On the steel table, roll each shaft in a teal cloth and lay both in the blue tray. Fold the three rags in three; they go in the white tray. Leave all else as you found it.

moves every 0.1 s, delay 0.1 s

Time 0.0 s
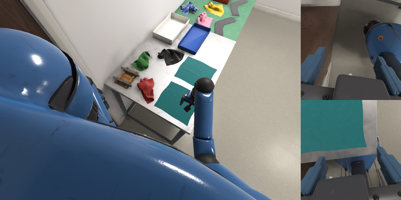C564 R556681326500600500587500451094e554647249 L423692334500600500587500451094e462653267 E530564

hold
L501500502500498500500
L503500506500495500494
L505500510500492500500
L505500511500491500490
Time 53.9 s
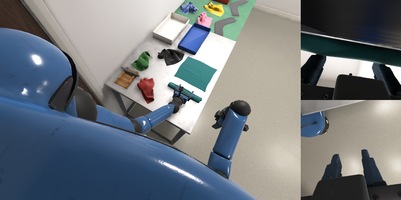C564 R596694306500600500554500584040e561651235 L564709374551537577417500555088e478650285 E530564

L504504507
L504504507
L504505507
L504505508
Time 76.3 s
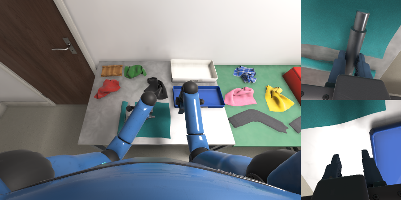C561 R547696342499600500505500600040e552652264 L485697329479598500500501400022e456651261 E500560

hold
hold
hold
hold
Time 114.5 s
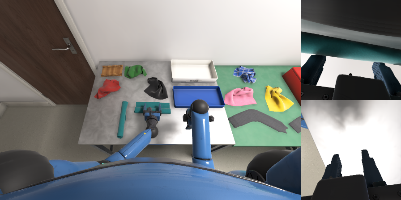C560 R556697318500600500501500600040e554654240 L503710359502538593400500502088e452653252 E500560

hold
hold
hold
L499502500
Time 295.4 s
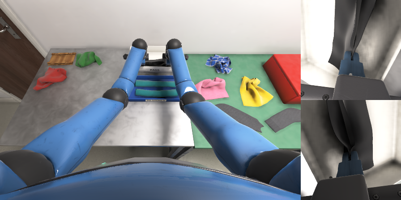C560 R528669416499591541501459591003e542621314 L484669416498591541500541409003e465617315 E500560

hold
hold
R501500504501500500500 L499500505501500500500
R501500509503499500500 L499500510503500499500
R500499513504499500500 L499499513504500499500
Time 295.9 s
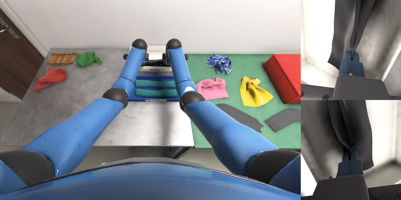C560 R528669417499591541501459591003e542621315 L484669417498591541499541409003e465616316 E500560

R500500514505500499500 L499500515504500500500
R500500515505500499500 L499500515504500500500
R500499515505500500500 L499499515505500500500
R500499513504500500500 L500500514505500500500
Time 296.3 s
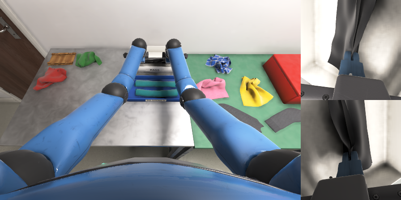C560 R528669423499589546500454589003e542618317 L484669423499589546500546411003e465612319 E500560

R500500511503500500500 L500500511
R500500506502500500500 L500499506502500500500
L500499502
hold
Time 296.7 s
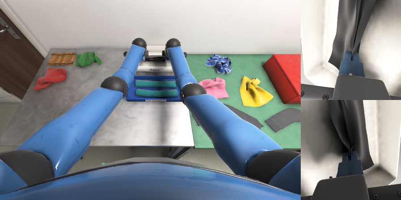C561 R528669428499586551500449586003e542614319 L484669428499586551500551414003e465607322 E500560

hold
hold
R500499497 L500500496499500501500
R500499493499500500500 L500499492
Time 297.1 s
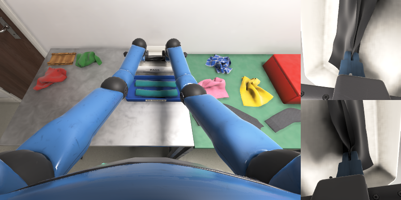C560 R528669428499586551500449586003e542615319 L484669429499586551500551414003e465608322 E500560

R500499491 L500498490499499500500
R500498492499500500514 L500498491499499500514
R500498494499500500511 L500498493499500500512
R500499496500500500525 L500498495500500500526
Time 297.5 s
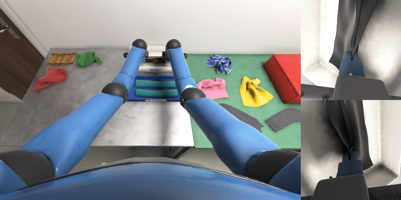C560 R528669425499586550500450586003e542618317 L484669425498587550500550413003e465613318 E500560

R500499496 L499499497
R500498496 L500499496
R500497494499500500500 L500497493499500500500
R500496490498500500500 L501496490498500500500
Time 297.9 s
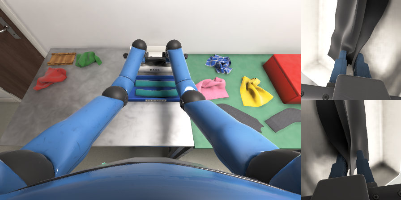C561 R528668423499586550500450586028e542620315 L484668423498587550500550413026e465616316 E500560

R500494489498500500500 L501494489498500500500
R501492489497500500500 L500493489498500500500
R501491490497500500500 L500490491497500500500
R500488493498500500500 L500487493
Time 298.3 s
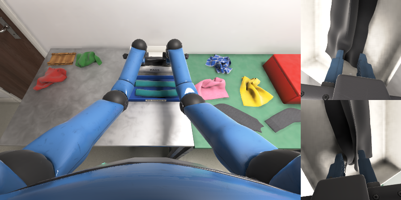C560 R528666419499588547500453588028e542623313 L484666419499588547500547412029e464619314 E500560

R500485494498500500500 L500485494498500500500
R500484494 L500485494
R500485495499500500500 L500485495499500500500
R500488496498500500500 L500489496498500500500
